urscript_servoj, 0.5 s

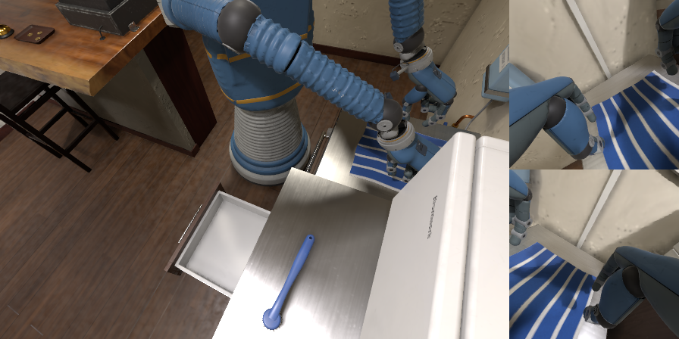R joints 107 -12 44 59 -52 -23 14, 777 242 332, -1 4 -100, 71 70 2, 25, tips 27 39 198, 28 110 200, 11 70 120, -19 65 106. L joints 136 -14 -18 127 10 18 37, 593 427 332, 3 -2 -100, -71 -70 -1, 24, tips 27 -40 198, 27 -110 200, 11 -70 120, -18 -65 106. Torso joints 173. Camera 1013 -290 1109, -50 7 -86, 33 94 -11
servoj([1.8660, -0.2170, 0.7617, 1.0307, -0.9148, -0.3973, 0.2419]) # right
rq_move(213) # right
set_thumb([0.027, 0.039, 0.198]) # right
set_index([0.028, 0.110, 0.200]) # right
set_middle([0.011, 0.070, 0.120]) # right
set_ring([-0.019, 0.065, 0.106]) # right
servoj([2.3701, -0.2467, -0.3097, 2.2204, 0.1798, 0.3156, 0.6447]) # left
rq_move(214) # left
set_thumb([0.027, -0.040, 0.198]) # left
set_index([0.027, -0.110, 0.200]) # left
set_middle([0.011, -0.070, 0.120]) # left
set_ring([-0.018, -0.065, 0.106]) # left
set_torso([0.173])

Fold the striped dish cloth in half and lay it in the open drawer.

servoj([1.7911, -0.2467, 0.7071, 0.9932, -0.9235, -0.3377, 0.2469]) # right
set_index([0.027, 0.110, 0.200]) # right
set_ring([-0.019, 0.065, 0.107]) # right
servoj([2.2398, -0.2350, -0.3068, 2.1861, 0.2148, 0.4032, 0.6608]) # left
set_thumb([0.027, -0.039, 0.198]) # left
